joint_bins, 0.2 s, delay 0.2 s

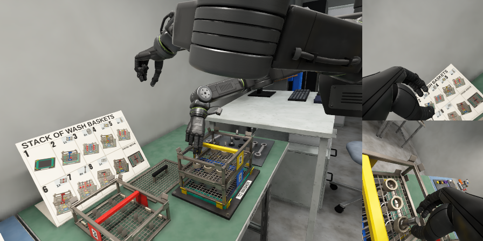R joints 70 1 -87 67 101 -56 -67, 471 168 167, 15 12 -98, -49 87 3, 22, tips 13 22 105, 20 56 105, 6 57 106, -9 34 53, -18 33 48. L joints 111 71 -99 120 53 -60 60, 560 280 431, 37 0 -93, -93 0 -37, 26, tips 12 -20 105, 20 -59 105, 5 -58 105, -9 -34 56, -18 -33 50. Torso joints 860. Base. Camera 97 729 502, 58 -75 -31, -80 -59 -8

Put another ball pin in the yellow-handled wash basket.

133 146 132 151 126 124 135 68 128 128 128 128 128 128 128 128 128 128 128 129 128 128 129 128 128 128 128 128 128 128 82 128 128 128 128 128 128 128 128 128 128 128 128 128 128 128 128 128 128 128
